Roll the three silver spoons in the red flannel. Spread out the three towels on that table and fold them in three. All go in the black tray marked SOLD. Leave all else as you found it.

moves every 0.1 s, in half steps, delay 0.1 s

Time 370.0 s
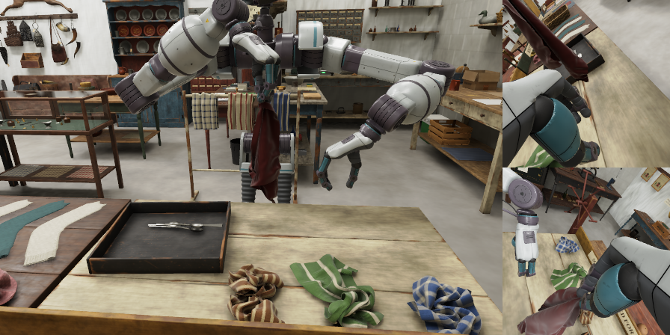C521 R508536488500600500563500422000t519550654i530564655m506564654e401543544 L566606492500600500600500498046t521475653i530409655m506409655e668537569

hold
hold
hold
hold
hold
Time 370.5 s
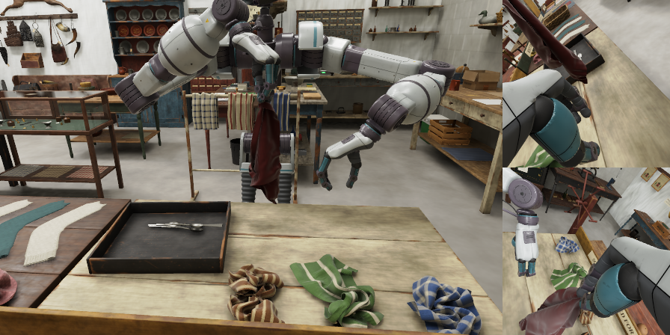C521 R508536488500600500563500422000t519550654i530564655m506564654e401543544 L566606492500600500600500498046t521475653i530409655m506409655e668537569

hold
hold
hold
hold
hold
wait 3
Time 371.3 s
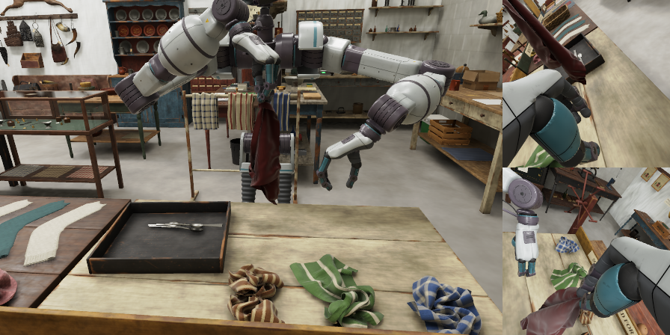C521 R508536488500600500563500422000t519550654i530564655m506564654e401543544 L566606492500600500600500498046t521475653i530409655m506409655e668537569

hold
hold
hold
hold
hold
